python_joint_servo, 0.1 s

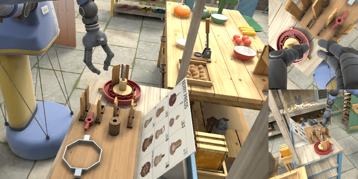R joints -15 111 29 129 -83 9 -73, 573 -525 1083, 24 -11 -96, -83 -54 -14, 20, tips 0 -22 176, 15 20 178, -15 20 178. Torso joints 626. Base. Camera 729 -1518 1689, 1 82 -58, 99 6 10
arm.servo_j([-0.259, 1.935, 0.511, 2.257, -1.443, 0.151, -1.274])
arm.gripper.move(0.020)
arm.move_thumb(0.000, -0.022, 0.176)
arm.move_index(0.015, 0.020, 0.178)
arm.move_middle(-0.015, 0.020, 0.178)
torso.move(0.626)
base.move(0.000, 0.000, 0.000)

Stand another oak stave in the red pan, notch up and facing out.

arm.servo_j([-0.150, 1.913, 0.366, 2.204, -1.472, 0.202, -1.176])
arm.move_middle(-0.015, 0.021, 0.178)
